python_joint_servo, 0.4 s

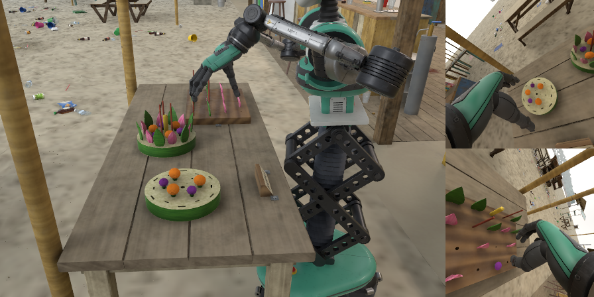R joints 39 58 -26 129 30 -111 46, 447 -326 163, -10 -32 -94, 94 -33 1, 39, tips 15 20 124, 24 74 125, 6 74 125, -10 40 66, -21 39 60. L joints 83 113 -52 136 86 -78 47, 349 401 281, -1 0 -100, -94 -34 0, 96, tips 15 12 123, 21 -106 124, 4 -106 125, -13 -107 122, -28 -104 102. Torso joints 258. Base. Camera 163 1364 612, 15 -88 -45, -99 -17 0
right.servo_j([0.680, 1.014, -0.454, 2.250, 0.518, -1.934, 0.807])
right.gripper.move(0.039)
right.move_thumb(0.015, 0.020, 0.124)
right.move_index(0.024, 0.074, 0.125)
right.move_middle(0.006, 0.074, 0.125)
right.move_ring(-0.010, 0.040, 0.066)
right.move_little(-0.021, 0.039, 0.060)
left.servo_j([1.446, 1.979, -0.900, 2.374, 1.502, -1.369, 0.817])
left.gripper.move(0.096)
left.move_thumb(0.015, 0.012, 0.123)
left.move_index(0.021, -0.106, 0.124)
left.move_middle(0.004, -0.106, 0.125)
left.move_ring(-0.013, -0.107, 0.122)
left.move_little(-0.028, -0.104, 0.102)
torso.move(0.258)
base.move(0.000, 0.000, 0.000)

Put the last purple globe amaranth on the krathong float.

right.servo_j([0.276, 1.268, -0.284, 2.305, 0.536, -1.758, 1.074])
right.gripper.move(0.040)
right.move_index(0.023, 0.074, 0.125)
right.move_little(-0.022, 0.039, 0.060)
left.servo_j([1.445, 1.978, -0.900, 2.374, 1.501, -1.369, 0.817])
